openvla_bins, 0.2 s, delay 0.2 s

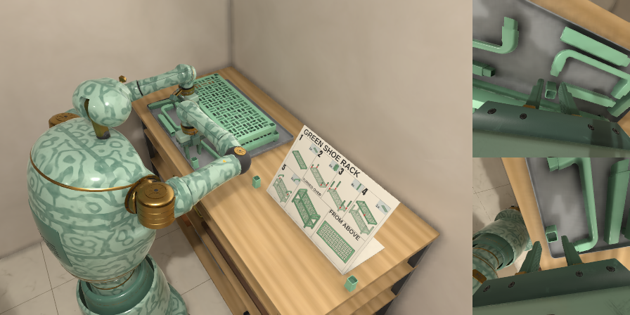R -173 -16 1438, 1 73 68, 84 -37 39, 40. L -213 -196 1632, 0 73 68, -64 -52 57, 30. Base. Camera 1825, -1 -73 -68

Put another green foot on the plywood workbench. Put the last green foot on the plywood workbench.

128 128 128 128 128 128 93 131 125 130 128 128 128 70 128 128 128
